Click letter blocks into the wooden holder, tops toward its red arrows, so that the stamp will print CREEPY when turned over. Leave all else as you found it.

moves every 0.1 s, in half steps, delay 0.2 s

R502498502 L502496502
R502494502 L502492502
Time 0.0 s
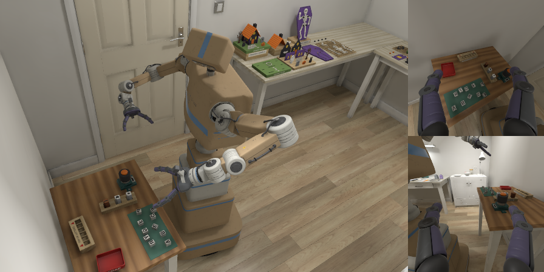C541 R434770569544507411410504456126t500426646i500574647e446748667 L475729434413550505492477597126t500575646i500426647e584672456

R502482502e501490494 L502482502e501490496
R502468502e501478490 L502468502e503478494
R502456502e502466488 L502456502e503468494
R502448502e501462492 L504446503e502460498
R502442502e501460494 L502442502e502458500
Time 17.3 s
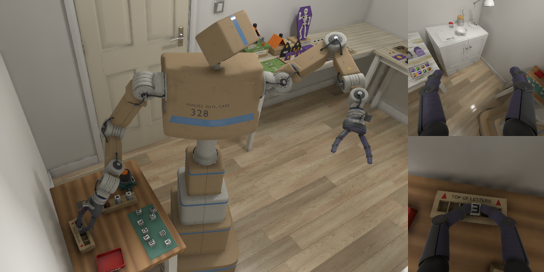C541 R395796430450577460437500578016t500482646i500516647e417735518 L653694454480550416403477510126t500575646i500426647e652640566

Rt500499500i500503500
hold
R500490502
R500478502
R502472498
R509478493
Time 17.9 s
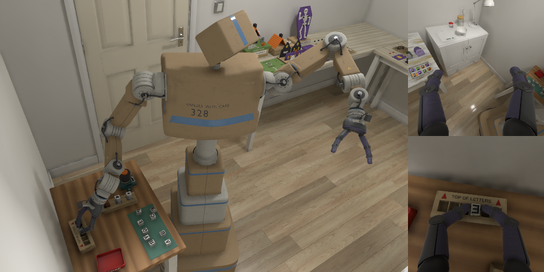C541 R395796430450577460437500578024t500479646i500520647e417735518 L653694454480550416403477510126t500575646i500426647e652640566

R514486490
R516496490
R513504492
R506516499
R500520502e503500496
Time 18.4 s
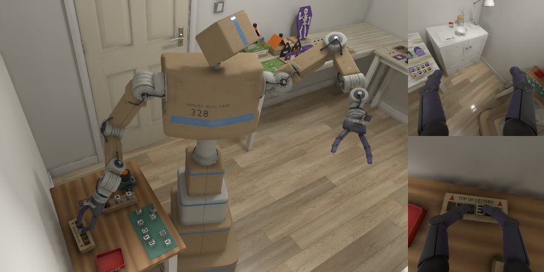C541 R398792428450577460437500578024t500479646i500520647e416734516 L653694454480550416403477510126t500575646i500426647e652640566

R499520504e502500498
R499522506e504504501
Ri500501501
R501520504i500502502
hold
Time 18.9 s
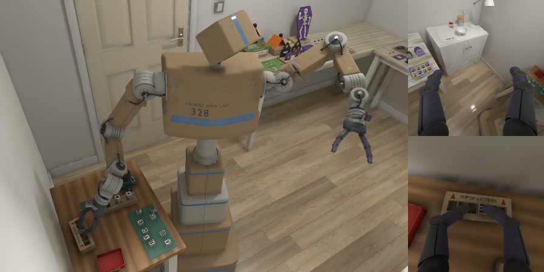C541 R398794428449576460437500578023t500479646i500519645e416734515 L654694454480550416403477510126t500575646i500426647e652640566

Ri500503503
R505506507501498496500t500496500i500508503
R509484507501496496500i500509503
R528468518500482498500i500509503
R554460532498462500500i500505501e472474559
R576470545496446499500i500499499e466464572
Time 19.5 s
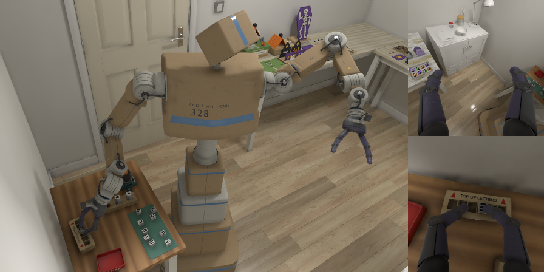C541 R399793428450577460436499577030t500476646i500523647e415734516 L653694454480550416403477510126t500575646i500426647e652640566

R588480551496438501500i500497499e464456570
R588488549496438501500e466454556
R588494547496438499500e466452544
R588498547496438499500e465452533
R588500549496436499500
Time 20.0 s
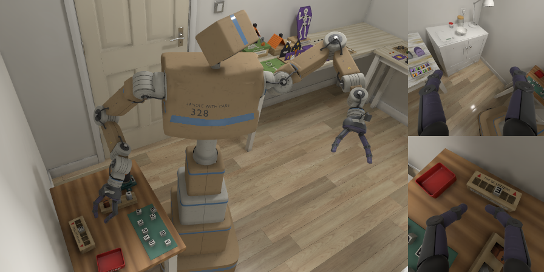C541 R419786438472575440409499542033t500475646i500525647e407725531 L653694454480550416403477510126t500575646i500426647e652640566

R586502547496438499500
R586504547496438499500
R585508544496438497500
R587512545496438497500
R581518542498442498500
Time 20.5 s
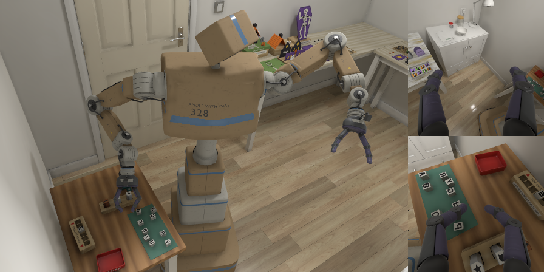C541 R443787450508573432401499487032t500475646i500524647e399714537 L653694454480550416403477510126t500575646i500426647e652640566

R570522534498448498500
R553526526498458498500
R534528517498474498500
R517524508500488498500
R506514503
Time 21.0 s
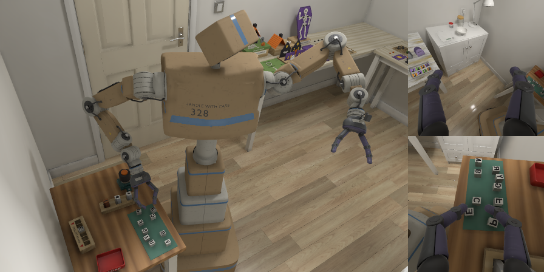C541 R463792460540571442418500442032t500475646i500524647e397713533 L653694454480550416403477510126t500575646i500426647e652640566

R498506502500498500500
hold
R498500500
hold
hold
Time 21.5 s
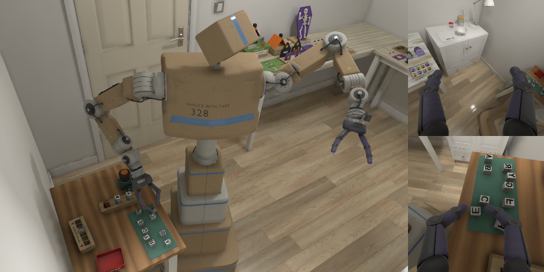C541 R465796461544570445422500438032t500475646i500524647e398715532 L653694454480550416403477510126t500575646i500426647e652640566

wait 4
R498508500500498500500
R498518502500496500500
R498522502500496500500
R500522502
R500516500
